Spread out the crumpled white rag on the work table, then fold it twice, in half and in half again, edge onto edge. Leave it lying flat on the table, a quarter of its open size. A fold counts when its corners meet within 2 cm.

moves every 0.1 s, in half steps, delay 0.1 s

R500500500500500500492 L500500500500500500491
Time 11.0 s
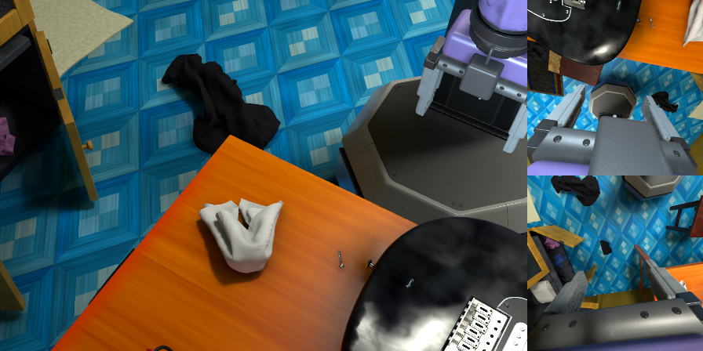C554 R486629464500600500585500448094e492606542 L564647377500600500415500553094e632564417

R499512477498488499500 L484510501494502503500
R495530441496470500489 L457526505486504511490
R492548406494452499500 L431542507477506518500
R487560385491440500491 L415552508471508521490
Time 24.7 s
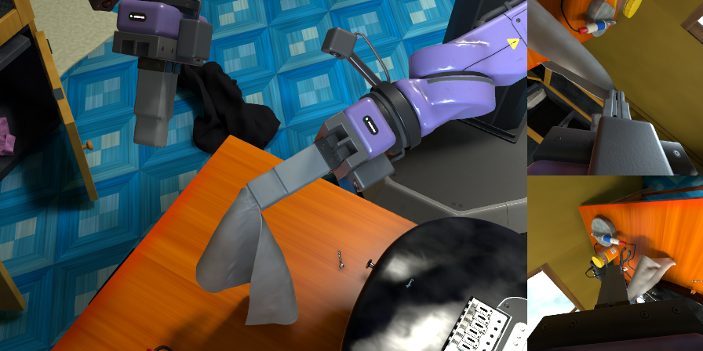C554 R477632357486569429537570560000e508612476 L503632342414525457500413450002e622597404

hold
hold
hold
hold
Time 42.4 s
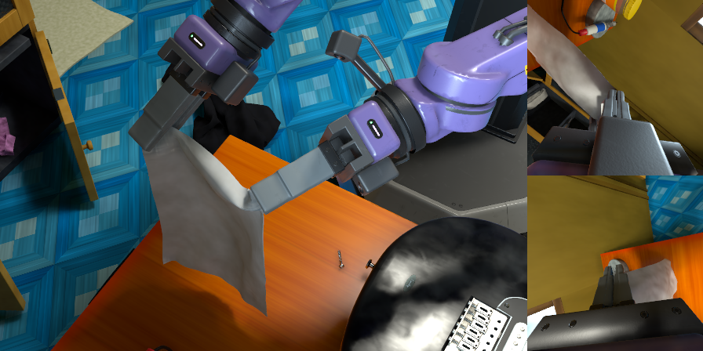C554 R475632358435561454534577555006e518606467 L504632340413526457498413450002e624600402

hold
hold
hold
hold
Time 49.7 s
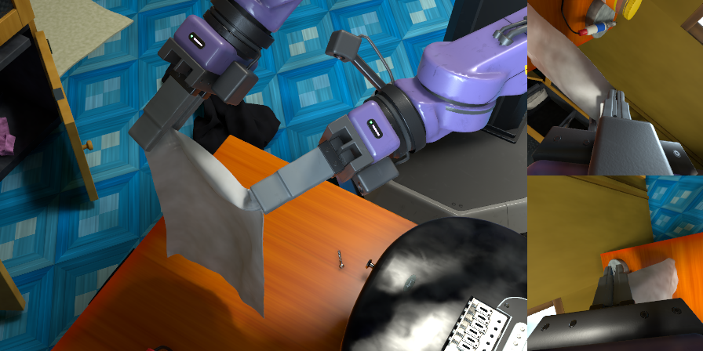C554 R475632358435561454534576555005e518606467 L504632340413526457498413450002e624600402

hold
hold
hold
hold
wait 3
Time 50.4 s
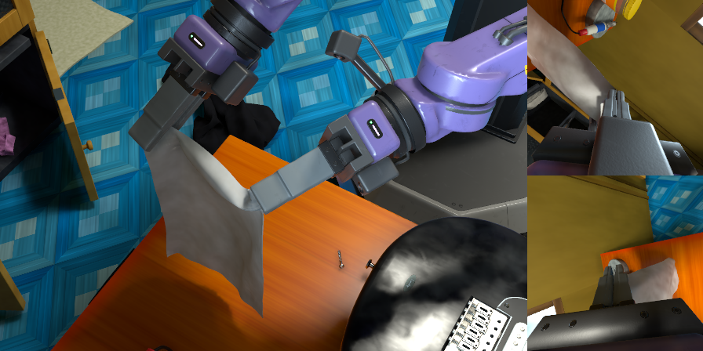C554 R475632358435561454534576555005e518606467 L504632340413526457498413450002e624600402

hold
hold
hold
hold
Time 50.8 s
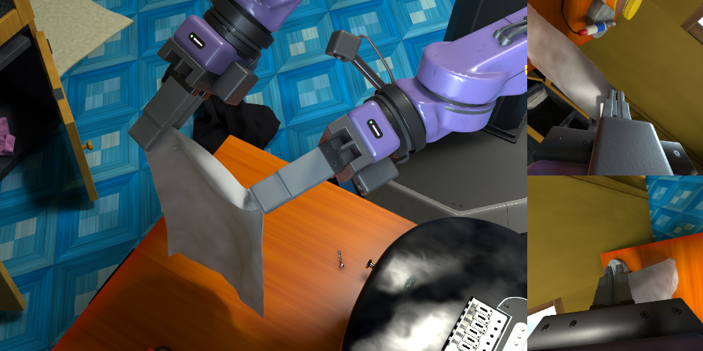C554 R475632358435561454534576555005e518606467 L504632340413526457498413450002e624600402

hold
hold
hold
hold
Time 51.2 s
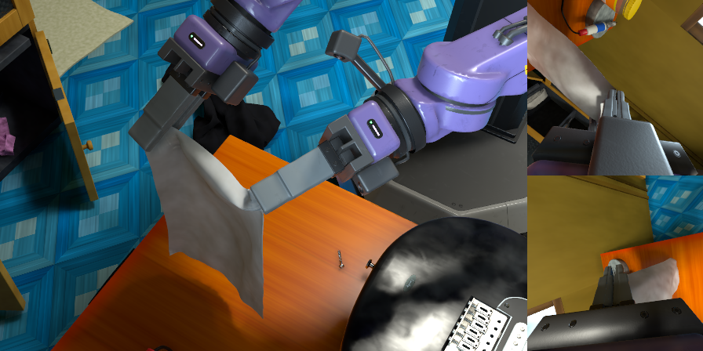C554 R475632358435561454534576555005e518606467 L504632340413526457498413450002e624600402

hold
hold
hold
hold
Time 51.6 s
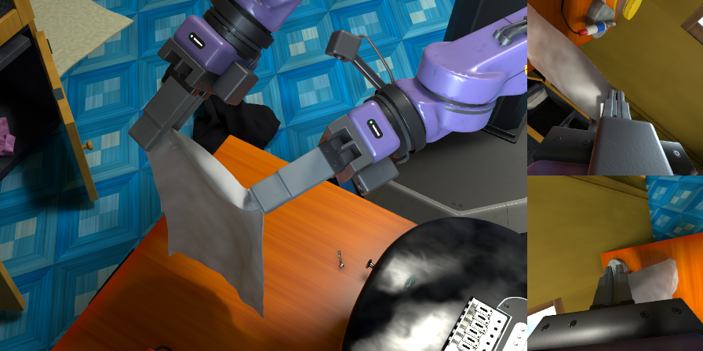C554 R475632358435561454534576555005e518606467 L504632340413526457498413450002e624600402

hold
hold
R500526496497500501500 L500526496499494502500
R497552492496500503500 L500552491499488502500
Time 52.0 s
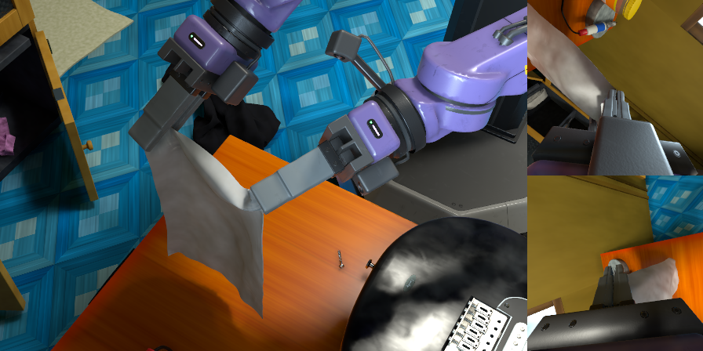C554 R475632358435561454534577555005e518606467 L504632340413526457499413450002e624600402

R500574491497500501500 L502574492499488502500
R502576496503500499500 L505576496500494496500
R513560514514500489500 L511562517507516483500
R525544538528500481500 L522544536512538468500
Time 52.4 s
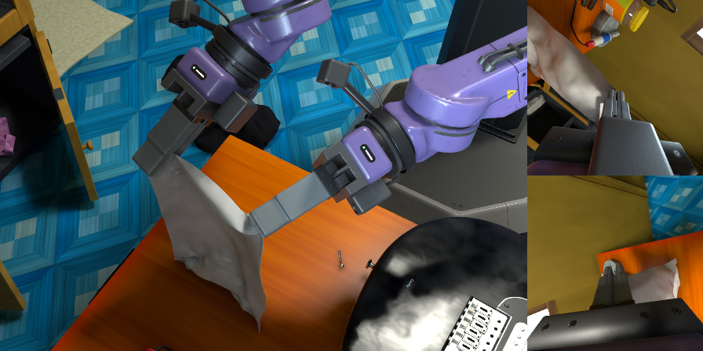C554 R475643357435561454534577554005e518610466 L504643339416526453501413450002e624607401

R538534558540500471500 L534532556519552456500
R544534572546500463500 L547534565521558446500
R551544585552500457500 L555542576523558442500
R556554592555500454500 L561554583522556439500
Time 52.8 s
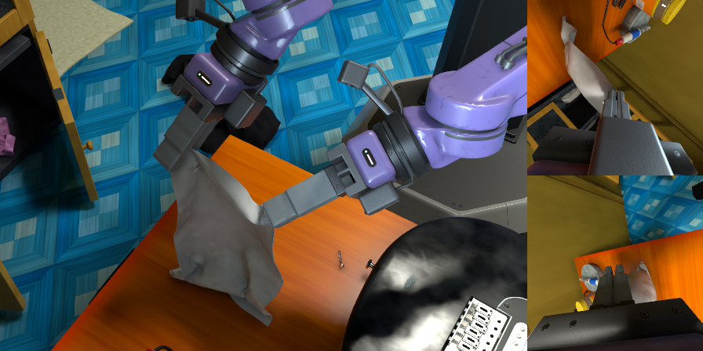C554 R480649365445577468544560567005e517609467 L508649348414547478469421448002e622599403

R559566596553502453500 L560568588518548439500
R559576594549502453500 L558578588512542438500
R556584592542506454500 L557586586506536440500
R552590588536506456500 L552590583501530442500
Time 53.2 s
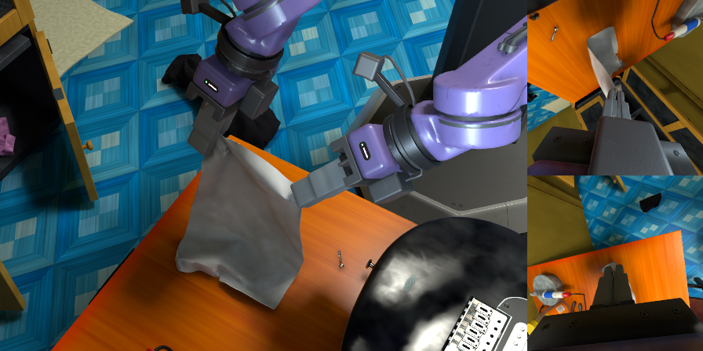C554 R489659379465593491555528579005e516609468 L517659361431572504435440453002e620595406

R547594579526508462500 L547594574495524445500
R541594569517510468500 L540596566490520450500
R537594560508512475500 L536594557486516457500e466518530
R532590555502512479500e463558546 L531592552486514461500e470526527
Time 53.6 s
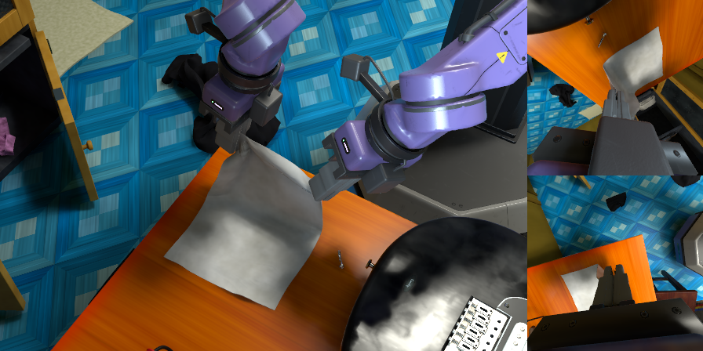C554 R496673391484599505561506579005e512614471 L524673372455589509415460464002e614596411

R527582548498510483500 L529582544486510466500e477526518
R523568539496508487500 L524568537491508470500e480532517
R514544525496506491500 L514544525492506480500e489524508
L509524514e492516503
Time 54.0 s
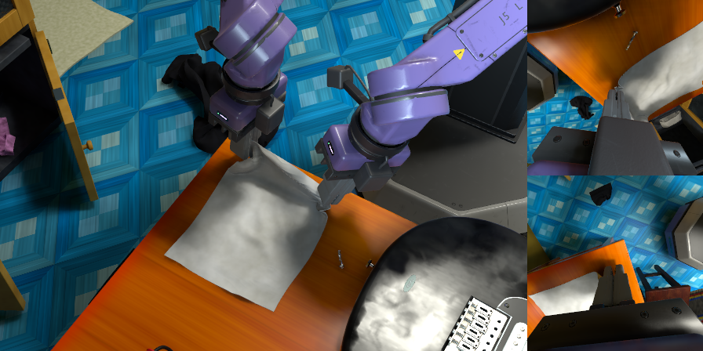C554 R500686398493600505566500575005e507622478 L528686379472596506408474472002e611600415

L504508505498502495500e496508503
hold
L500500500
hold
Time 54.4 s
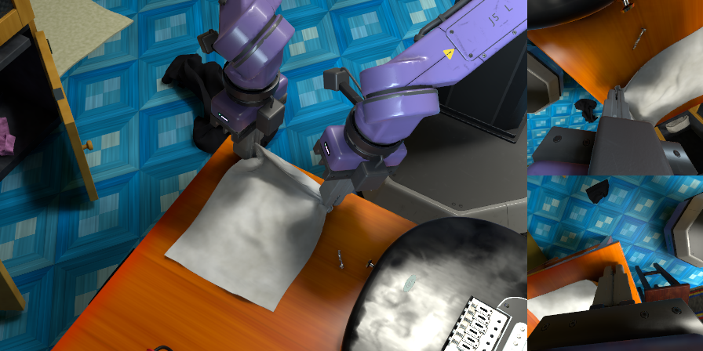C554 R501688399495600505566500575005e505624480 L528687380475597505406477473002e610602415

hold
hold
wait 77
R503502506 L505502507
R506506510500500500525 L508504511500500500528
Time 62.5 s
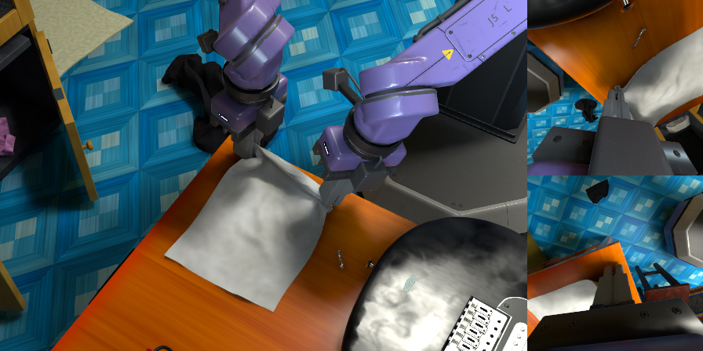C554 R501688399495600505566500575005e505624480 L528688380475597505406477473002e609603416

R506504510 L508502511e509482496
R503500506 L505498507e509490491
R501494503 L503494504e510494489
R500488500 L502488501e509492491
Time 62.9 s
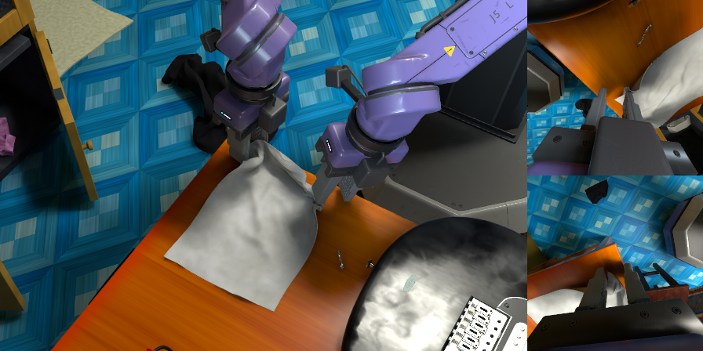C554 R501688401495600505566500575030e505624482 L529688381475597505406477473030e610600415

R500470500 L499470502
R500456500 L499454502500506500500
R502456501500498500500 L501456503494538499500
R503468504498494499497 L504470505488574498500
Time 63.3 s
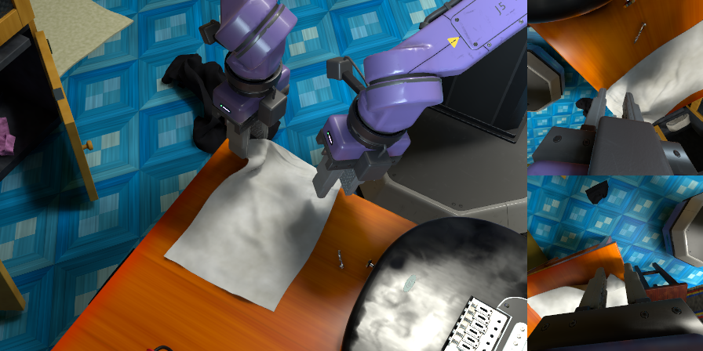C554 R501684401495600505567500575030e504623482 L529683381475597505406477474030e611598414

R504482505498492499500 L506484505483604498500
R504490505496492498500 L506492505481620497500
R504492505496490498500 L505494507481624497500
R504492505496490498500 L507494508479626496500
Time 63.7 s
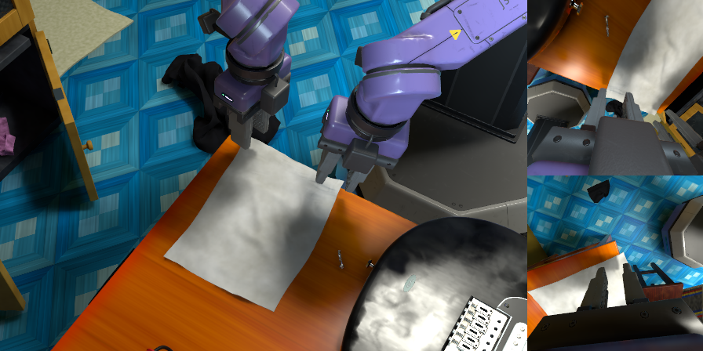C554 R502681401495600503564500577027e503621483 L530680382480598508406478527030e612599413

R503494506496490498500 L507492508479626498500
R504494505496490498503 L507494508479628498500
R502494505496492498500 L508494506479628496500
R504494505496492498500 L507494508479628496500
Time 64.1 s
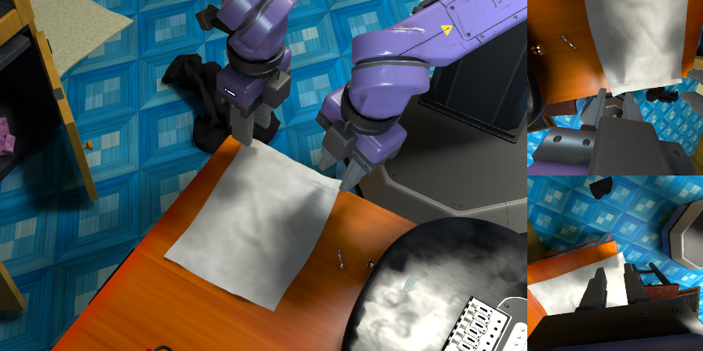C554 R502680402496600501559501580030e502621485 L531679383487599508444486581030e611602413

R504492505496492498500 L506494505479626496500
R504492505496490498500 L505492507481626497500
R503492506496490498500 L506494505479626496500
R502494505496490498500 L505494507481622497500e510484494
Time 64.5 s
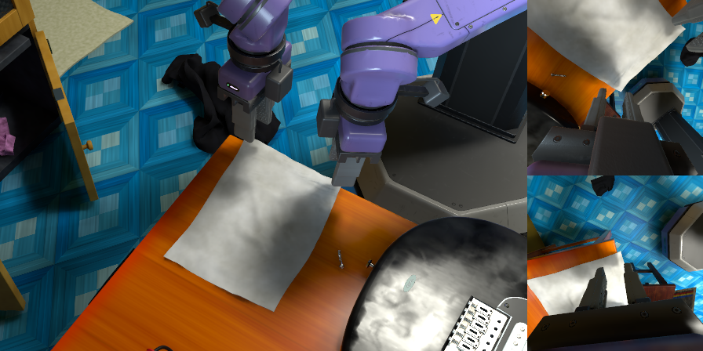C554 R503679403497600499556502583030e500620487 L532679384493600504507496600030e610603415

L506496505485590499500
R504498502498496499500
L502498501496522500500
hold
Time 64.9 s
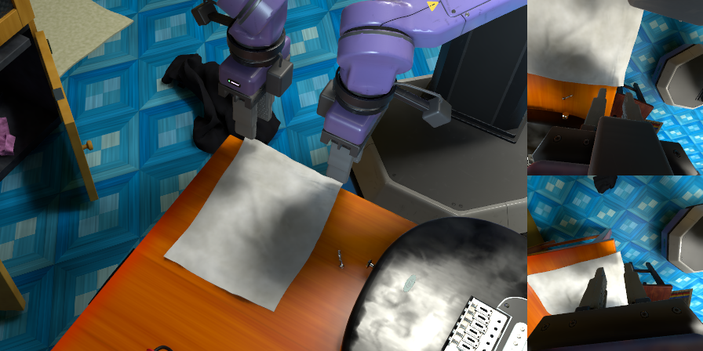C554 R503678403498600497553503585030e500620488 L533678385495600499551503586030e611601414

hold
hold
R499526506504500497495 L491526518517498520495
R500552513506498497500 L483546532531498536500
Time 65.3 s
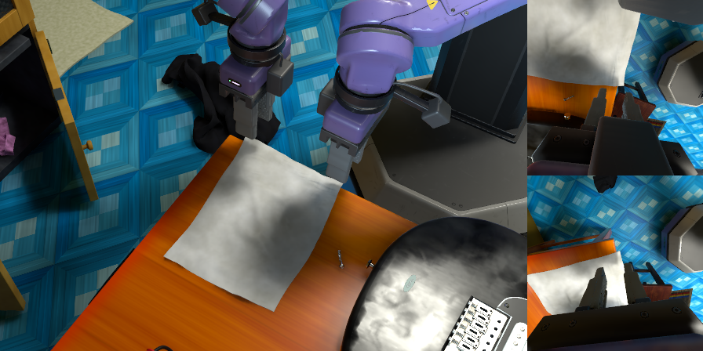C554 R504678403498600497553503585028e500620489 L533678385495600499552504585029e611600414

R500566513 L483560532531498536500
R501562507 L487556520521498524500
R500548504501500498500 L494544511
R499536502 L497534505
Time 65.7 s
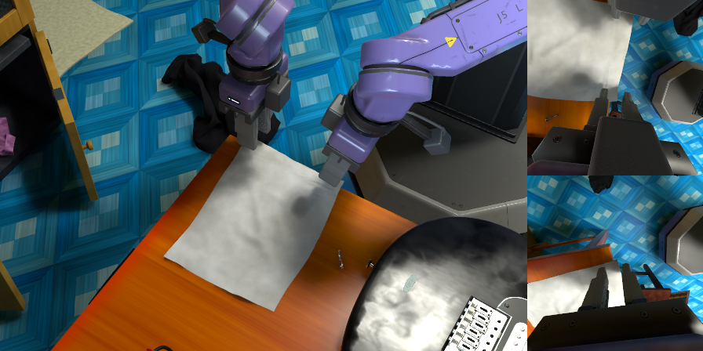C554 R504687405500600500552500586025e500623488 L530686389479597512551500586025e616602408

R498522499 L498520499
R498512495 L497512494
R495506488499500502500 L493504487499500502500
R490506484 L490504481
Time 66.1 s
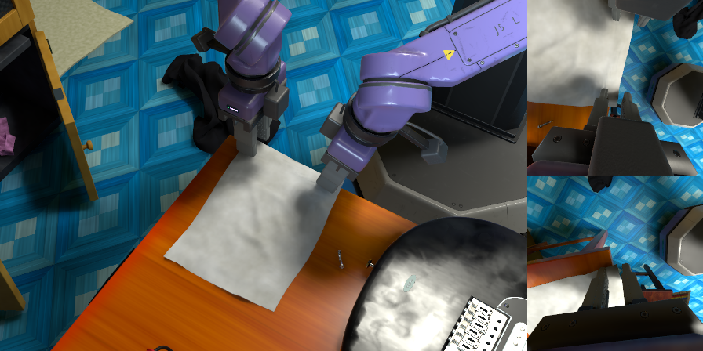C554 R503690405500600500552500585025e501625488 L530689389478597513551500586024e616605408

R487504477495500504500 L484504474496500503500
R485504477494500503500 L485504472494500503500
R488504480494500503500 L489502478494500503500
L493502487
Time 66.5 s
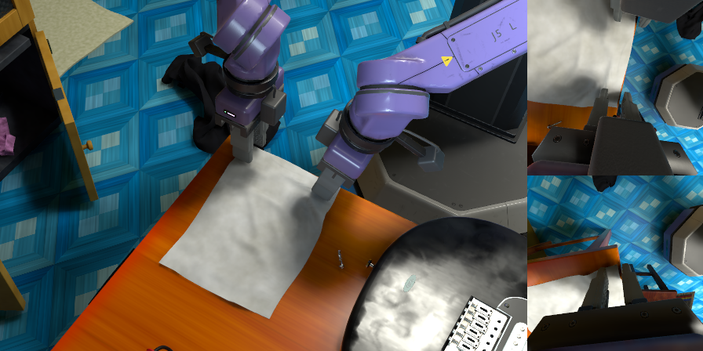C554 R502690402498600498552503585025e502625486 L528689386476597511551503586024e615608409

hold
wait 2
R500504500 L498504499
R500506500500500500492 L498504499500500500493
R500504500
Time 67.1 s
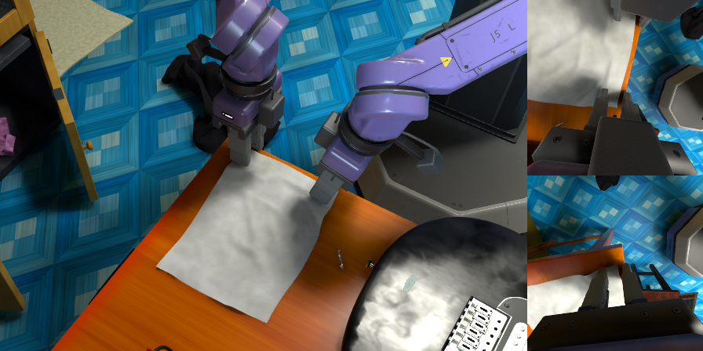C554 R501690401498600496552505585025e502626486 L527689385476597510551504586024e614609409

R499504502500500500483 L498502499500500500480
L500504500
R499506502 L500506500
L500504500
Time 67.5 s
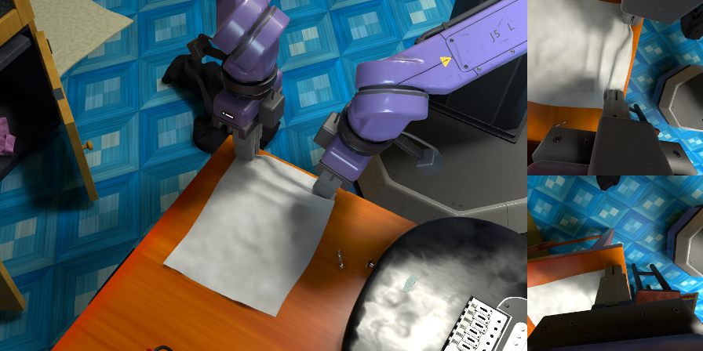C554 R501690400497600496552505585002e502626486 L527689384476597509551505586002e614609409

R500502500 L500502500
R500492500 L500492500
R500484500 L500484500
R500482500 L500482500
hold
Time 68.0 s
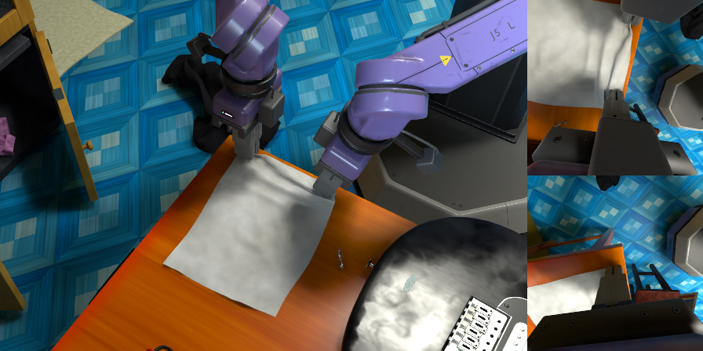C554 R501689400497600496552505585002e502625486 L527688384476597510551504586002e614608409

hold
hold
hold
R512472515503500499500 L512472515501500498500
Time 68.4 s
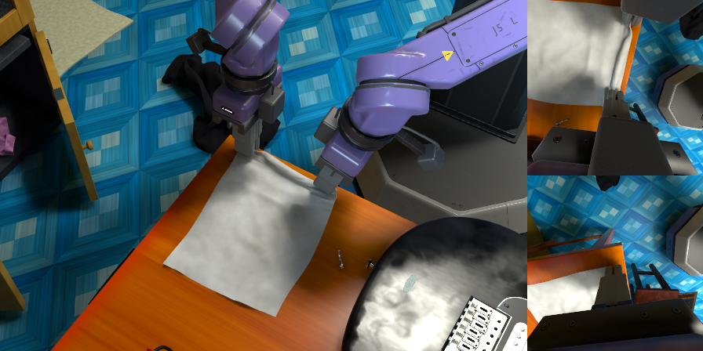C554 R501688401497600496552505585002e502624486 L527687385476597510551504586002e614607409

R523446530504500497500 L523446530502502496500
R533422542 L533422540
R534414547505500496500 L538414544505502496500
R535416545506500497500 L536416543505502496500
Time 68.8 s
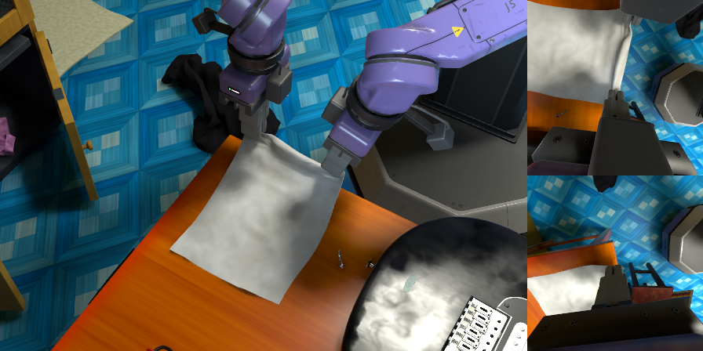C554 R504680405498600497552503585002e499622489 L530679388477597510552504586002e617599407

R533422542 L533422542505502494500
R524444528 L523444530
R513466518 L515466519
hold
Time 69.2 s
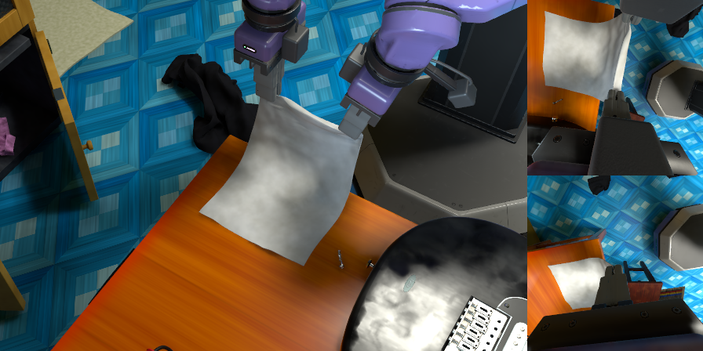C554 R509669410499600499552501585002e496616494 L535668394479597512552501585002e623587407

L502496501
hold
hold
hold
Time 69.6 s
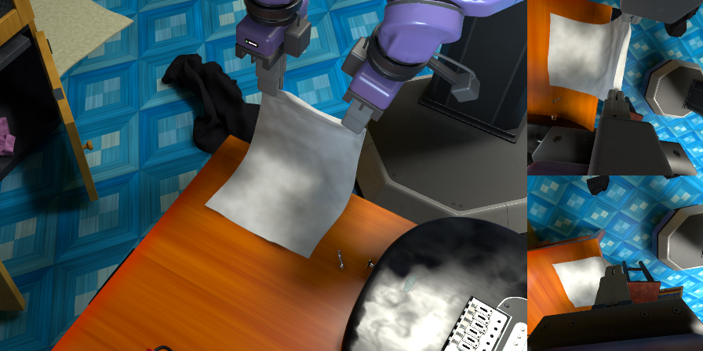C554 R509668411500600500552500585002e496615494 L535667395480597513552500585002e623586407

hold
R485504472e511508479 L485504472496500503500
R470506444497500501500 L472506445495500504500
R458510420 L459510422492500507500
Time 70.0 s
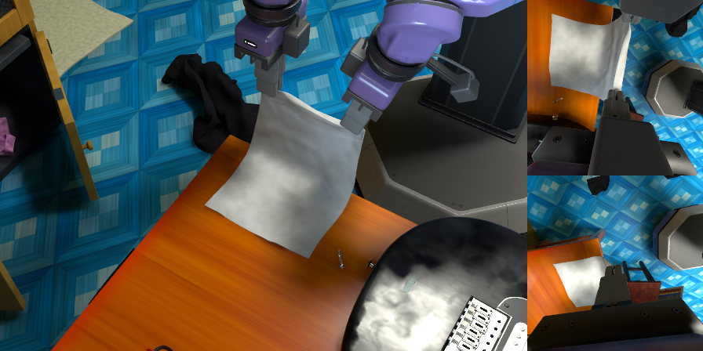C554 R508668410500600500552500585002e496615494 L534667393479597512553501585002e623586407

R453514408495500504500 L454514411489500508500
R452526410493498505500 L453524413482498513500
R455536413489498508500 L456534416475498518500
R456548421486498511500 L457544422469496525500
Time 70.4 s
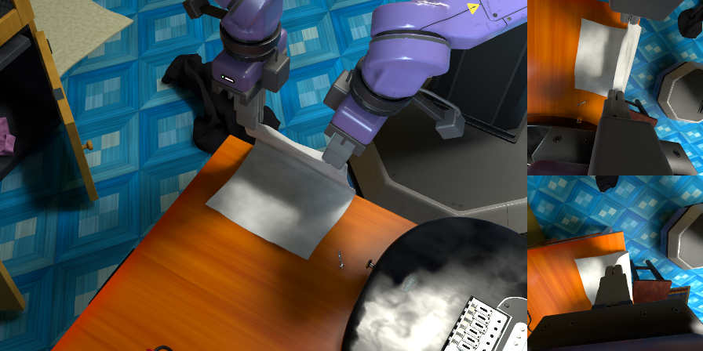C554 R501671396499600498552503585002e503616483 L528670380475597506552508585002e618596408

R460554425484498510500 L461550428467498525500
R464560434483496511500 L464556434466498527500
R470562444484496510500 L470558444467498525500
R477560457486498509500 L476556459473498522500
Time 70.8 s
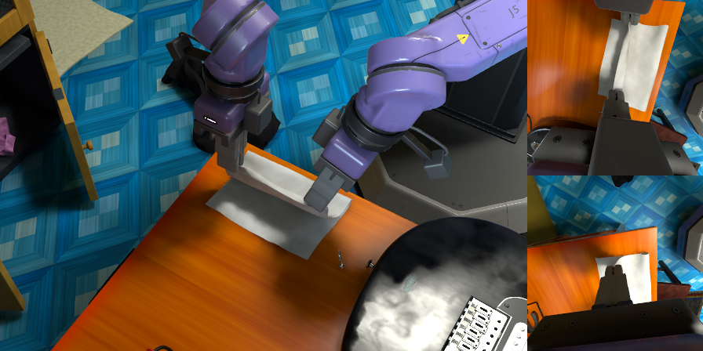C554 R495679385494599490550511586002e510620474 L522678369463592490549528583002e615603409

R483552468 L483550471481498515500
R490536481 L490534484
hold
R499508497 L499508497497500501500
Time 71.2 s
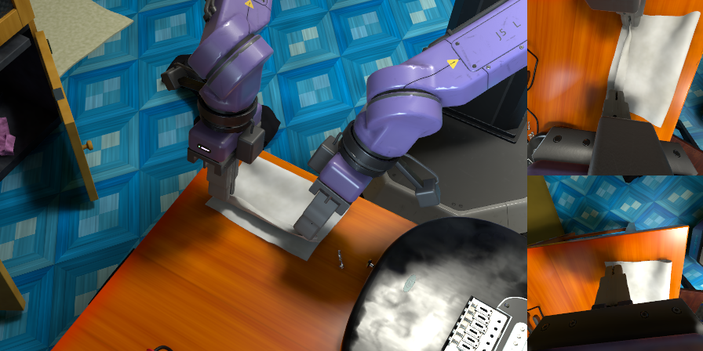C554 R492686380491599486549517585002e515624470 L519685365456588481545540580002e615607409

hold
L500500500
hold
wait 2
R501500503 L500502500
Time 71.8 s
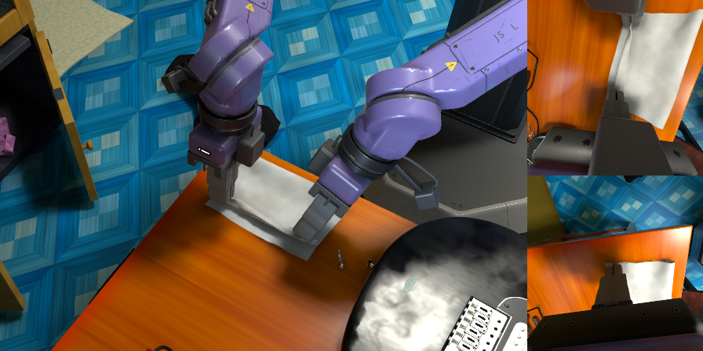C554 R492687380491599486549517585002e516624469 L519685364456588480545541579002e614608409

R503502504500500500526 L500504500500500500527
L500502500
R501498503
R499494502 L500494500
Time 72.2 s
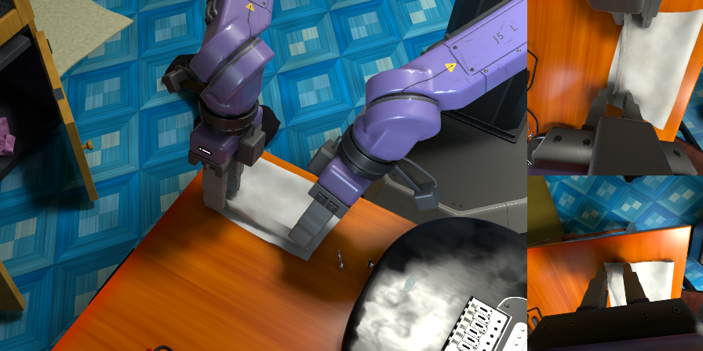C554 R493687380491599486549517585028e515624470 L519686364456588481545541579029e614608409

R500488500 L500488500
R500470500 L499470497
R500454500499496502500 L496454500501498503500
R495452502500476504500 L492452516504482509500
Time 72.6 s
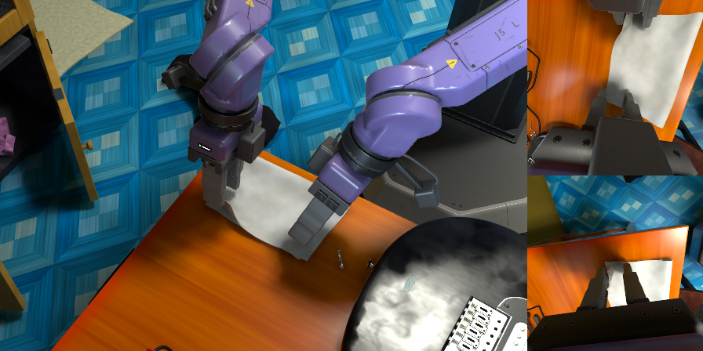C554 R493685380491599486549517585028e515624470 L519684364456588480545541579029e614607409

R492462503502452510500 L490462537510466516500e503436508
R487476504503434513500 L488474554516452522500
R486482502503428513500 L488484557517448524500
R488488501502444510500 L493490544513460518500e495452522
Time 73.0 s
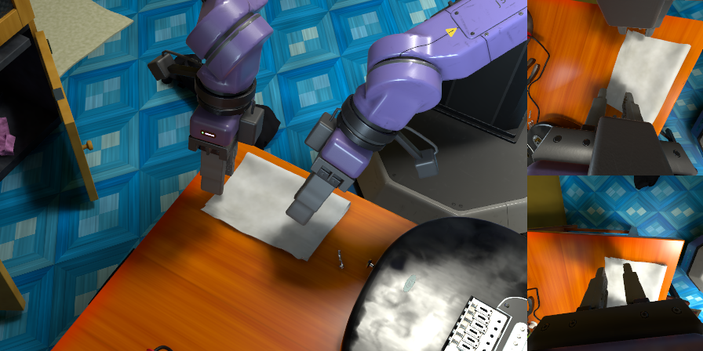C554 R491679381490598484527518594028e512620472 L517678369452585477528539588029e615599410

L498496526508476511500e507482499
Le519508476
Le524526463
L500500500e530534459
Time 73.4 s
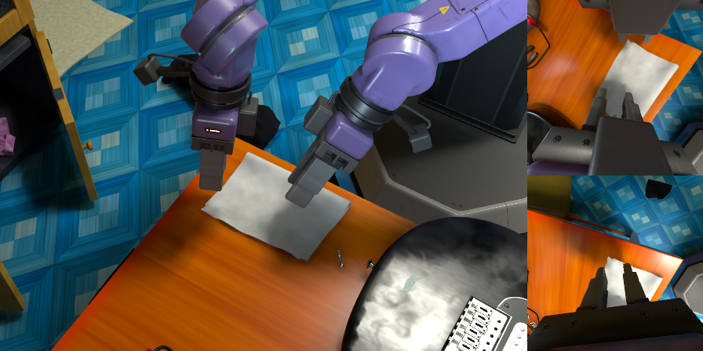C554 R490678381490598483508518598028e511619473 L517677374450583474513537592029e615593412

Le531542458
Le529546461
Le528554463
Le531558466
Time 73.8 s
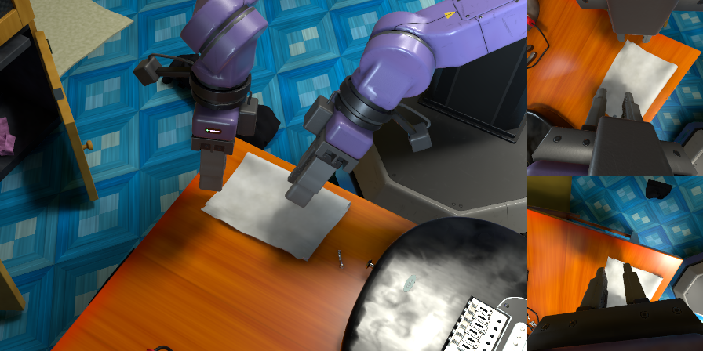C554 R490678381490598483508518598028e511619473 L516677374451583474513536592029e619599406

Le527568469
Le525572473
R500500500500498500503e500500500 L501498498499498502500e524576481
R497496501501482503500e499502502 L499496511503486506500e519556485
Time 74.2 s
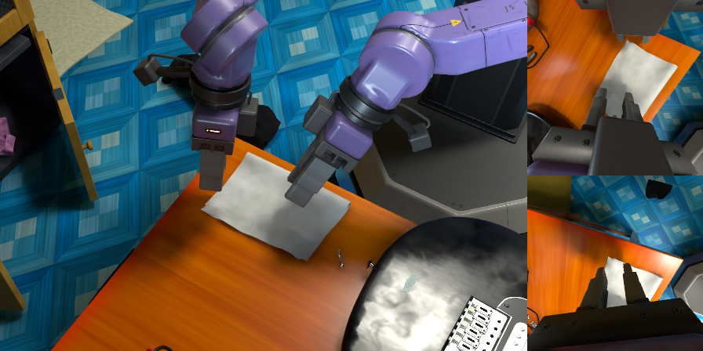C554 R490678381490598483508518598028e511619473 L516677374451583474513536592029e624609401

R492492503503460508500 L493492530508470515500e511526492
R490490502503438513500 L485492546513454523500e495502502
R488492501503426515500 L473494556516446526500e482494513
R493498496503422515500 L462500557517442527500e461502527
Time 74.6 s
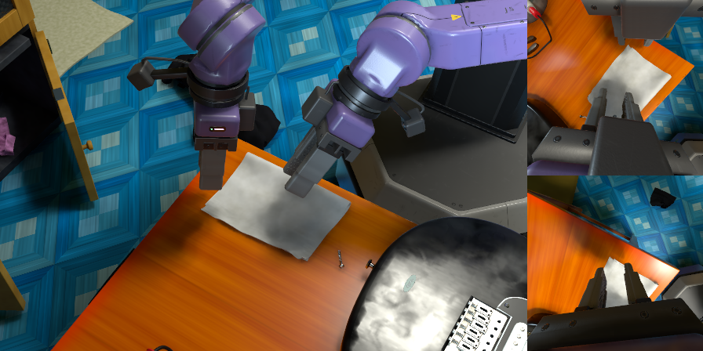C554 R489677381489598482487517598031e511619473 L515676378449580470496533594029e626615399

R497504494503420515500 L450506553518442527500
R499508493502420514500 L443512549518440527500
R500510491502420514500 L438514549518440527500
R500510491502420514500 L436514550518440527500
